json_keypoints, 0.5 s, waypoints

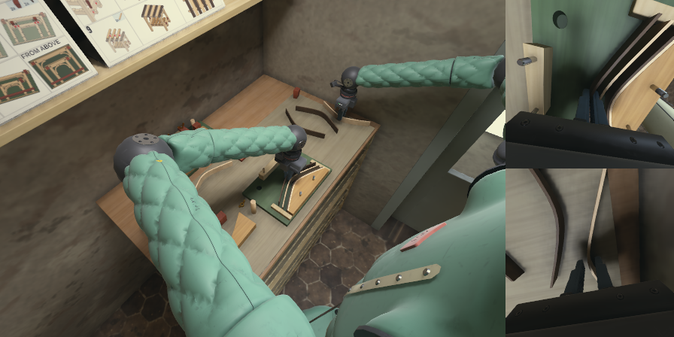R 669 -687 46, 0 0 -100, 15 -99 0, 20. L 589 -243 59, -1 6 -100, -99 -16 0, 4. Base. Camera 199 224 914, 48 -36 -80, -66 -75 -5
{"right": {"points": [669.3, -687.1, 165.6, 665.9, -667.5, 45.6, 671.8, -707.2, 45.6]}, "left": {"points": [590.7, -249.6, 179.2, 577.5, -244.8, 59.4, 601.3, -241.0, 59.4]}, "base": [0.0, 0.0, 0.000]}

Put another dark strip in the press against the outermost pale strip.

{"right": {"points": [668.7, -687.8, 151.6, 666.1, -667.4, 31.7, 671.6, -707.2, 31.5]}, "left": {"points": [572.7, -244.2, 171.4, 562.6, -245.6, 51.4, 582.3, -242.5, 51.4]}, "base": [0.0, 0.1, 0.000]}
